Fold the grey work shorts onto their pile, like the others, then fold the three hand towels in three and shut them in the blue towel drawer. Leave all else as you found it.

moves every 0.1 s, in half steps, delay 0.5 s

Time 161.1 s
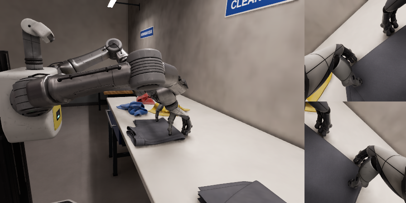C514 R536597469492600496591509541065t512510634i525591635m507591635r488592632e496513381 L522597512492600497404491475065t512489634i525408635m507409635r489408631e439495551

Rt500500499
Lt500501500
R496500500t500502500i500497500m500496500r500497500 L498500500t501496500i500504500m500503500r500503500
Rt501506501i500495500m500495500r500495500 L496502500t501494500i500506500m500505500r500505500
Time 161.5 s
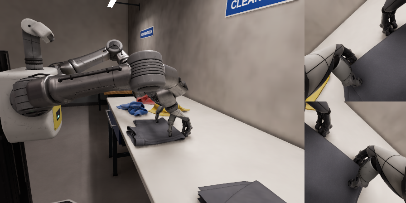C514 R536599469492600496591509541065t512510634i525591635m507591635r488592632e496514382 L521599512492600497404491475065t512489634i525408635m507409635r489408631e440497551

R494502497i500495500m500495500 L494504499m500505500r500505500
R494504497t501505500i500495500m500495500r500495500 L494504499t501495500i500505500m500505500r500505500
R494504499i500495500m500495500r500495500 L494504499i500505500m500505500r500505500
R496504500t501504500i500495500m500495500r500495500 L494504499t501496500m500505500r500505500
R494504499t501505500i500495500m500495500r500495500 L494502499t501496500i500505500m500505500r500505500
R494504497i500495500m500495500r500494500 L494502499t501496500i500505500m500505500r500505500
R494504497t501505500i500495500m500495500r500494500 L494502499t501496500i500505500m500505500r500505500
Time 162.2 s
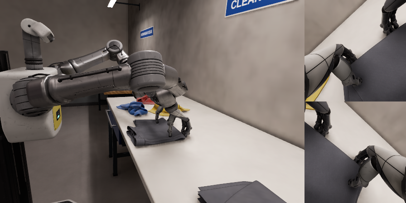C514 R535599469492600496591509541058t512513634i525587635m507587636r488588632e496514382 L521599512492600497404491475057t513486634i525413635m507413635r489412631e440497552

R494504499t501505500i500495500m500494500r500494500 L494502499t501495500i500505500m500505500r500505500
R494504499t501505500i500494500m500494500r500494500 L494502499i500505500m500505500r500505500
R494504499t501506500i500494500m500494500r500494500 L494502499t501496500i500505500m500505500r500505500
R494504497i500494500m500494500r500494500 L494502499t501495500i500505500m500505500r500505500
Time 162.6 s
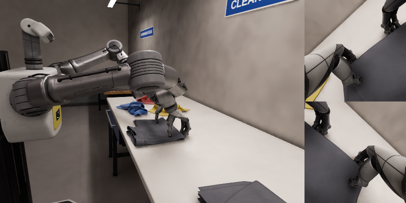C514 R535599469492600496591509541051t513515634i525582636m506581636r488582632e496514381 L520599512492600497404491475049t513484634i525418635m506419635r489418632e440497552

R492504497t501506500i500494500m500494500r500494500 L494502499i500505500m500505500r500506500
Rt501506500i500494500m500494500r500494500 L494504499t501495501i500506500m500505500r500506500
R494504499t501507500i500493500m500494500r500494499 L494504499i500506500m500506500r500506500
R494504499t501507500i500493499m500493499r500494499 L494504499t501494500i500506500m500506500r500506500
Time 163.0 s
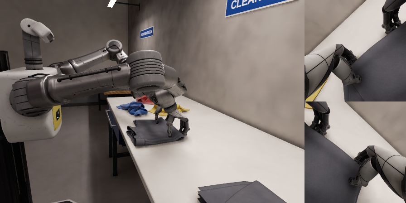C514 R534599468492600496591509541041t513518634i525576636m506574636r488574632e496514381 L519599511492600497404491475041t513481634i525423635m507425635r489425632e440497552

R494504497t501508500i500492499m500493499r500494500 L494504499t501492500i500507500m500506500r500506500
R494506497t500503499i499492499m500493499r500495500 L494504499i499508499m500507499r500506499
R494506497m500494499r500495500 L494506499t500497500i499509499m500507499r500507499
R494506497i499493499m500494499r500494499 L492506499i499509499m500507499r500507499
